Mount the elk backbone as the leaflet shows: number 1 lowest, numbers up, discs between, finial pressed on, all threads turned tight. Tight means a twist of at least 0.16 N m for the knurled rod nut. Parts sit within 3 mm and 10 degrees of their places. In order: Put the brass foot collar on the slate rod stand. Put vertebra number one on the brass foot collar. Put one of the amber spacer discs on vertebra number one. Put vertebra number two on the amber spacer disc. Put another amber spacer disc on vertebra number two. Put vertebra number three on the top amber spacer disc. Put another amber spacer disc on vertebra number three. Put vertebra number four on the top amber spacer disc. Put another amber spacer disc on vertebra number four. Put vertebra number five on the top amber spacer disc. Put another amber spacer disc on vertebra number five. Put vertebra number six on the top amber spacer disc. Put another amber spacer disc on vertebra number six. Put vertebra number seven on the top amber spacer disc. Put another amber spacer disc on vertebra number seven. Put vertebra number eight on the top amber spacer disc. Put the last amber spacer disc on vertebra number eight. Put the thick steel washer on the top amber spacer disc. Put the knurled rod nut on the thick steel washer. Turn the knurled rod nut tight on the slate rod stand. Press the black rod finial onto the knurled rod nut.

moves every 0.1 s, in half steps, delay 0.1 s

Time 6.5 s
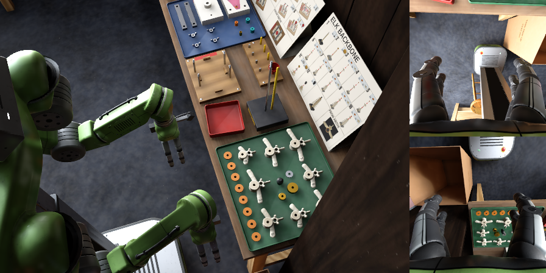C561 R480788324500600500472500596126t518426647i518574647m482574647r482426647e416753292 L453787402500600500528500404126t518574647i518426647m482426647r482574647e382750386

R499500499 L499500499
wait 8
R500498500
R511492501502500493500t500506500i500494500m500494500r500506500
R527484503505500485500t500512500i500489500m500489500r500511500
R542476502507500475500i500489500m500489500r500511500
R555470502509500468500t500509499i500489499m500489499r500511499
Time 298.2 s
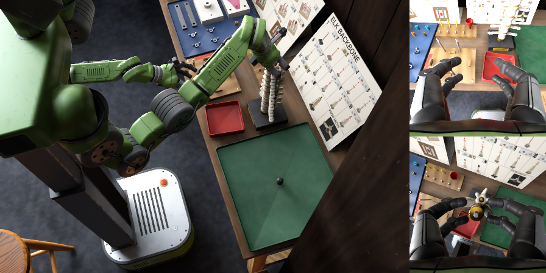C561 R539765459533591524560500420032t519476631i518524631m482524631r482475630e462731397 L470798470577560522527500404060t518538647i518462647m482462646r482537646e345757458

R495496497
hold
hold
hold
R497476497 Le500488500
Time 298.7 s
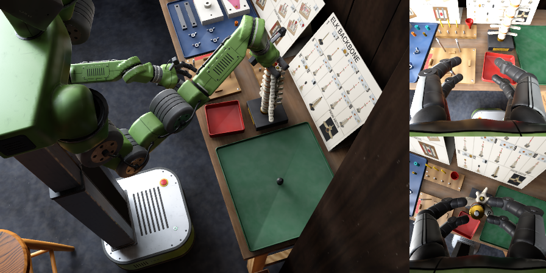C561 R538765459533591524560500420032t519476631i518524631m482524631r482476631e461731396 L470798470577560522527500404060t518538647i518462647m482462646r482537646e345757458

R499454493
R500450476499506501500
R501460453498512504500
R503468425498520507500
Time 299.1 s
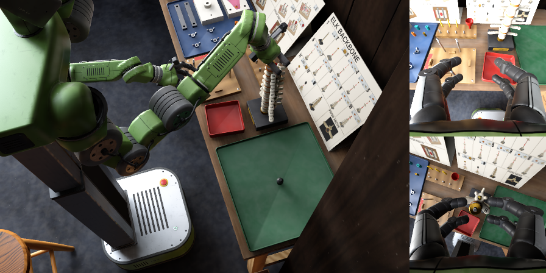C561 R538757457533592523558500419032t519476631i518524631m482524631r482476631e462727396 L470798470577560522527500404060t518538647i518462647m482462646r482537646e345756458

R505484401497528508500
R506492390495530510500e495500461
R506498390495528510500e501512465 Le500500500
R509518396496526504500e498536464 Le500496500
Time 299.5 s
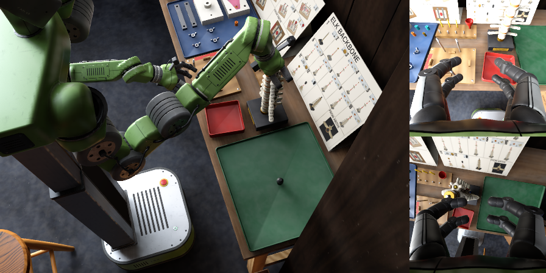C561 R540753434531594515540501408032t519476631i518524631m482524631r482476631e461726386 L470798470577560522527500404060t518538647i518462647m482462646r482537646e345756458

R510540403499520499500e487552461 Le501496499
R509568420505506490500
R508586437508494482500
R506596446508490476500
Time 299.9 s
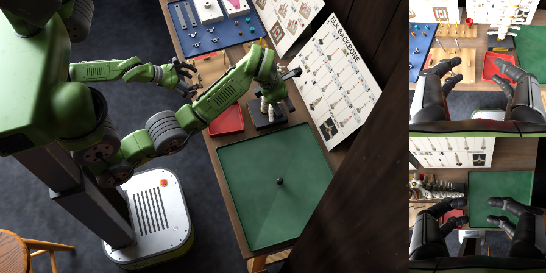C561 R542764415536592514531502405032t519476631i518524631m482524631r482476631e454741377 L470798470577560522527500404060t518538647i518462647m482462646r482537646e345755458

R507598451508490476500
R507600454508492476500
R508600455508492476500
R508602455508490476500
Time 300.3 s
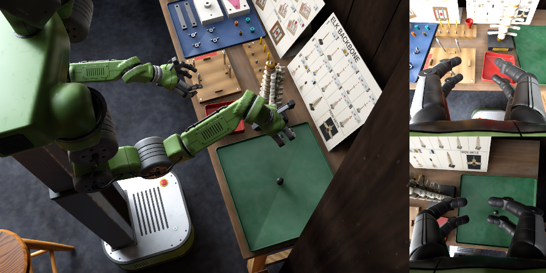C561 R545785405550584523538502408032t519476631i518524631m482524631r482476631e441756368 L470798470577560522527500404060t518538647i518462647m482462646r482537646e345755458

R508602455510490475500
R508600455511490477500
R508600455511490477500
R508598458510490478500
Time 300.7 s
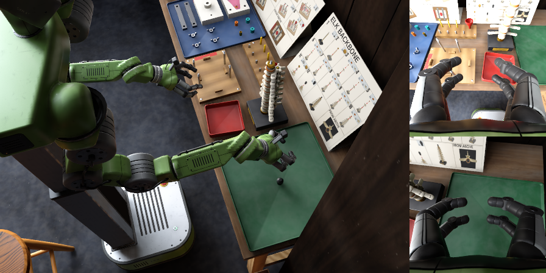C561 R547805397559574532545502411032t519476631i518524631m482524631r482476631e434764364 L470798470577560522527500404060t518538647i518462647m482462646r482537646e345755458

R506590462508492479500
R506568471508494482500
R504546480505496488500
R502522490
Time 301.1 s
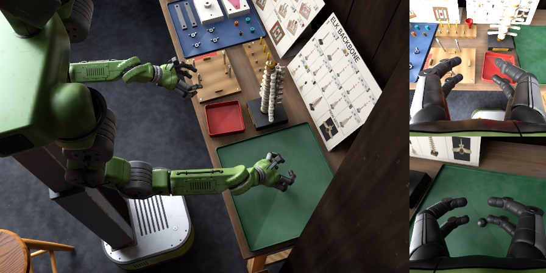C561 R549823389567562540551501414032t519476631i518524631m482524631r482476631e431771362 L470798470577560522527500404060t518538647i518462647m482462646r482537646e345755458

hold
hold
hold
hold
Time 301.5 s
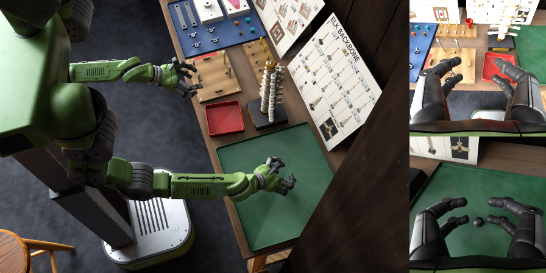C561 R549826388568560541552500414032t519476631i518524631m482524631r482476631e431772362 L470798470577560522527500404060t518538647i518462647m482462646r482537646e345755458

R500500500
R500500503
R501500504
hold
hold
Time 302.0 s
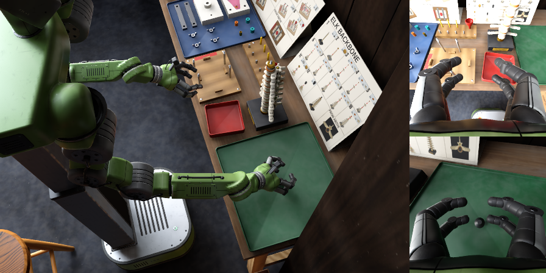C561 R549826388568560541552500414032t519476631i518524631m482524631r482476631e431772362 L470798470577560522527500404060t518538647i518462647m482462646r482537646e345755458

hold
R499518496
R499538493
R500542494
R500534497t500502500i500497500m500497500r500503500
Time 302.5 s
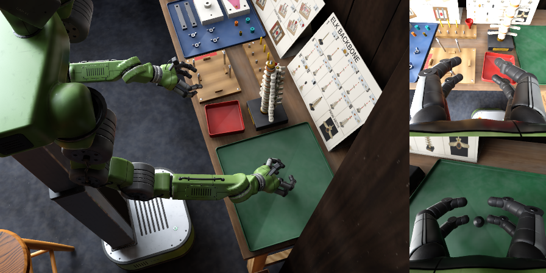C561 R549830388568560541552500414032t519476631i518524631m482524631r482476631e432773362 L470798470577560522527500404060t518538647i518462647m482462646r482537646e345755458

R499522499t500505500i500495500m500495500r500505500
Ri500495500r500505500
R497502500t500504500i500495500m500495500r500505500
Rt500503500i500495500m500495500r500505500
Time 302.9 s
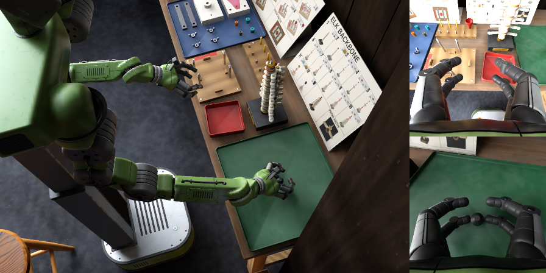C561 R550835387568560541552500414025t519480631i518520631m482520631r482480631e433774362 L470798470577560522527500404060t518538647i518462647m482462646r482537646e345755458

Rr500501500
Rt500503500i500498500m500501500
Rt500500499i500498499m500497498r500504498
Rt500502498i500494497m500492496r500509496
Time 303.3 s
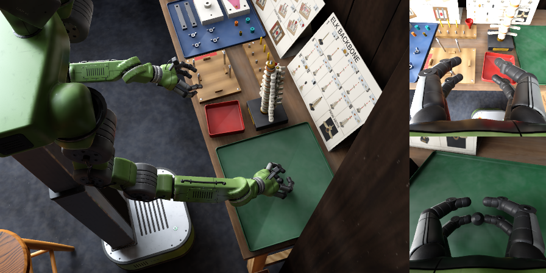C561 R549836387568560541552500414017t519483631i518516631m482518631r482481631e433774362 L470798470577560522527500404060t518538647i518462647m482462646r482537646e345755458

Rt500504496i500490494m500487494r500513493
R499496501
R499478501i500495497m500489494r500511494
R499456501t500498503i500508505m500498501r500502501
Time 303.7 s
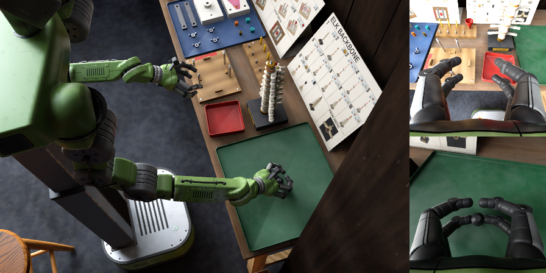C561 R549835387568561541552500414004t519487627i518507625m482517630r482483630e433773362 L470798470577560522527500404060t518538647i518462647m482462646r482537646e345755458

R500432506
R496414514501502499500
R491404529501506499500m500497499
R489402545500508500500m500496498r500504499
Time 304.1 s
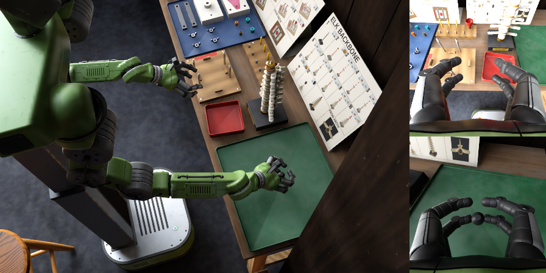C561 R549822389569560541551500414014t519485630i518514630m482518632r482482632e430771362 L470798470577560522527500404060t518538647i518462647m482462646r482537646e345755458

R489404550500508500500
R490404552500510500500m500495498r500505498
R490404552500510500500m500495498e500484506
R489404550500508500500m500494497r500506497e507486507
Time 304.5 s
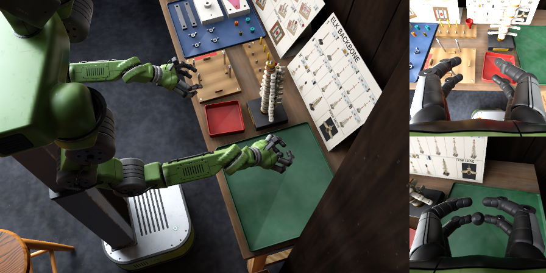C561 R546798401572560535544500410015t519484631i518516631m482518632r482482632e426766363 L470798470577560522527500404060t518538647i518462647m482462646r482537646e345755458

R487404552500508500500
R489404550501508501500r500506497
R489404550501508501500m500493497
R489402553501508499500r500507497
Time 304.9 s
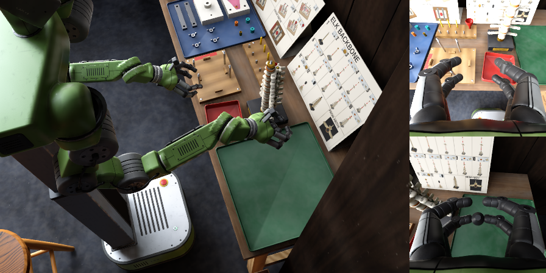C561 R544777412574560530538500408015t519484631i518516631m482518631r482482631e430761366 L470798470577560522527500404060t518538647i518462647m482462646r482537646e345755458

R489404553500508500500
R487404552500510500500m500492496
R487406555500510500500r500508497
R485416562501508501500r500508496
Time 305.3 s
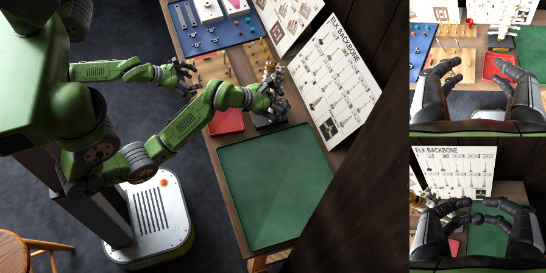C561 R542758422576560526532500405015t519484631i518516631m482518631r482482631e435756371 L470798470577560522527500404060t518538647i518462647m482462646r482537646e345755458

R482434578501506501500m500492496
R479454591
R478476598m500491496r500509496
R478494598500500500500
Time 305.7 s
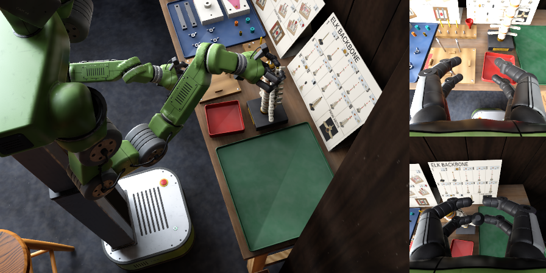C561 R538744438577560522527500404015t519484631i518516631m482517631r482483631e442748381 L470798470577560522527500404060t518538647i518462647m482462646r482537646e345755458

R482508578
R486516553m500490496
R491524526r500510496
R495528507m500490495r500510495
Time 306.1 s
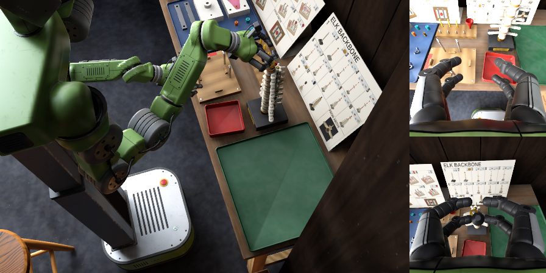C561 R535745456577560521527500404015t519484631i518516631m482517631r482483631e444745391 L470798471577560522527500404060t518538647i518462647m482462646r482537646e345755458

R497518497
Rm500489495
Rr500511495
hold
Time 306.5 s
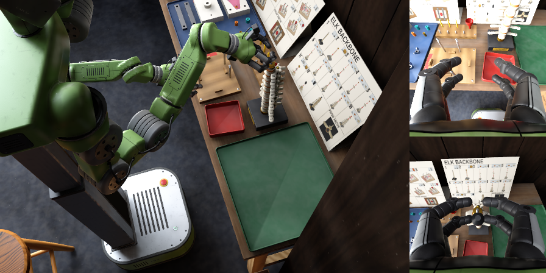C561 R534749457577560522527500404015t519484631i518516631m482517631r482483631e443746390 L470798470577560522527500404060t518538647i518462647m482462646r482537646e345755458

hold
hold
R499498496m500488495r500512495
R499498493
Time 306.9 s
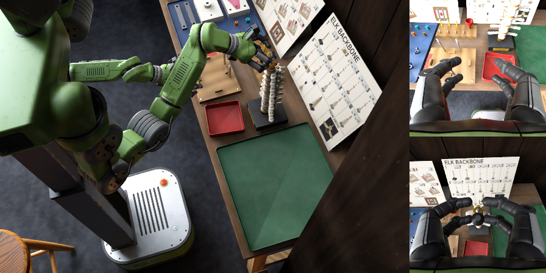C561 R534749457577560522527500404015t519484631i518516631m482517631r482483631e443747390 L470798470577560522527500404060t518538647i518462647m482462646r482537646e345755458

hold
Rm500488494r500512494
R499498499
Rr500513494
R507500502m500487494
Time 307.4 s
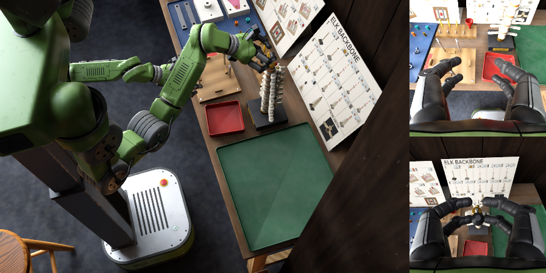C561 R534749457577560522527500404015t519484631i518516631m482517631r482483631e443747390 L470798470577560522527500404060t518538647i518462647m482462646r482537646e345755458

R519502507
R529504512
R532504512m500487493
R522506507r500514493
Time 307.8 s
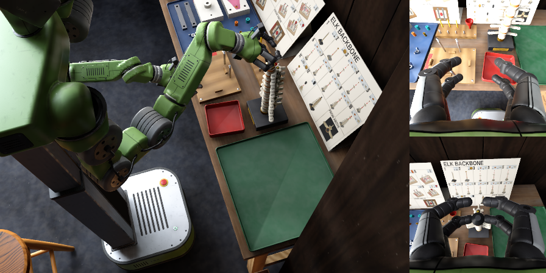C561 R539750459577560522527500404015t519484631i518516631m482517631r482483631e446746392 L470798470577560522527500404060t518538647i518462647m482462646r482537646e345755458

R510510502m500486493
R500514497
R496512496
R497508497m500486493
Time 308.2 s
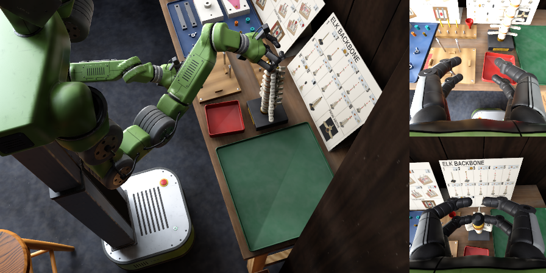C561 R542753460577560522527500404015t519484631i518516631m482517631r482483631e447746393 L470798470577560522527500404060t518538647i518462647m482462646r482537646e345755458

hold
R499500499
Rr500515493
hold
Rm500485492r500515492
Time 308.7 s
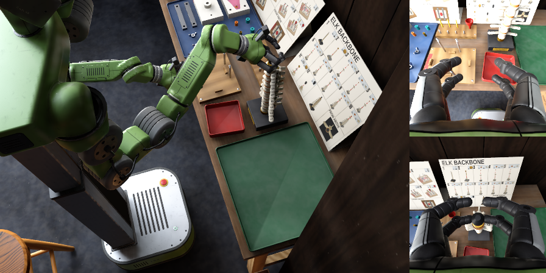C561 R542753460577560522527500404015t519484631i518516631m482517631r482483631e447746393 L470798470577560522527500404060t518538647i518462647m482462646r482537646e345755458

R497502497
R499508499
R499512499
R499514499r500515492
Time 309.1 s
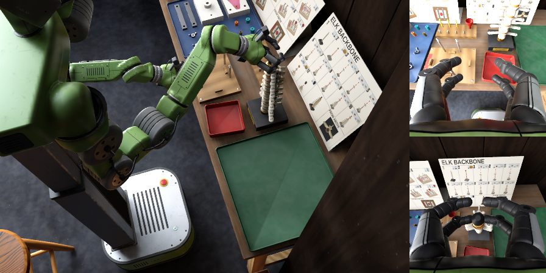C561 R542754460577560522527500404015t519484631i518516631m482517631r482483631e447747393 L470798470577560522527500404060t518538647i518462647m482462646r482537646e345755458

R499520499m500484492
R499524499
R499526499r500515493
Rm500484493
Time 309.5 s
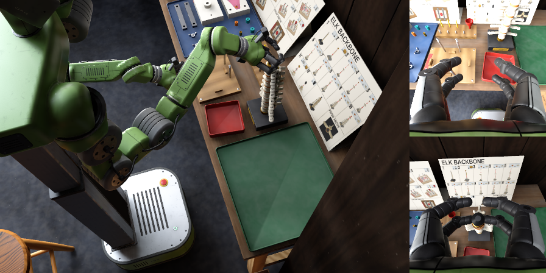C561 R542755460577559522527501404015t519484631i518516631m482517630r482483630e447747392 L470798470577560522527500404060t518538647i518462647m482462646r482537646e345755458

hold
hold
R499514499r500516493
R499504499m500483493
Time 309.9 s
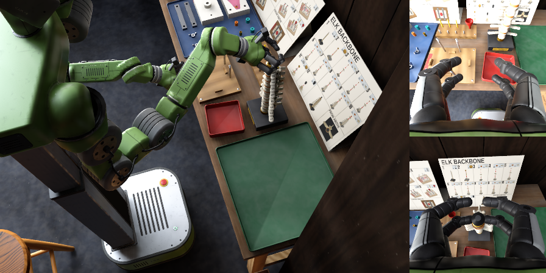C561 R542755460577560522527501404015t519484631i518516631m482517630r482483630e447747392 L470798470577560522527500404060t518538647i518462647m482462646r482537646e345755458

R500494500r500516493
R499488499r500516493
R499488499
hold
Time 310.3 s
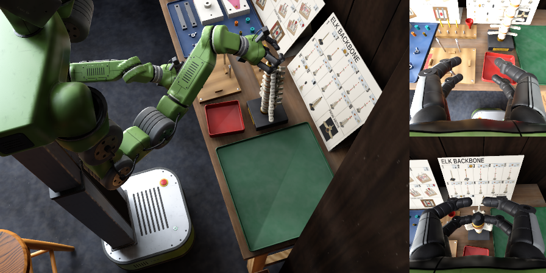C561 R542754460577561522527500404015t519484631i518516631m482517631r482483631e447747393 L470798470577560522527500404060t518538647i518462647m482462646r482537646e345755458

hold
hold
R497496497t500497500i500503500m500485492r500514492
R497500497t500492500i500508500m500491493r500508493
Rm500493493r500506493
